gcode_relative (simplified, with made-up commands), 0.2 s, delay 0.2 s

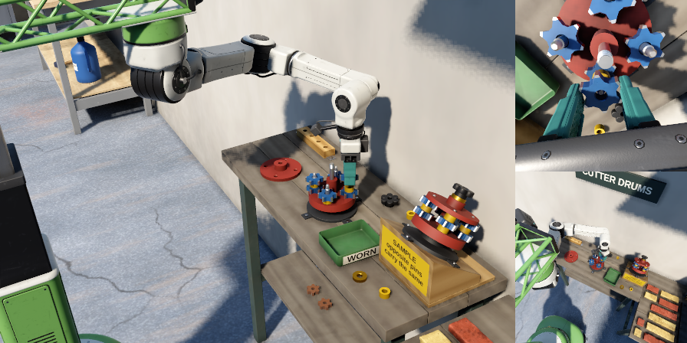R 758 -140 114, 0 0 -100, 51 86 0, 44. Base. Camera -23 -1310 990, 34 78 -52, 90 -44 -7

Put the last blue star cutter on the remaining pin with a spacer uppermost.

G91 G1 X0.1 Y0.1 Z-6.5 A0.0 B0.0 C0.0 S54.3
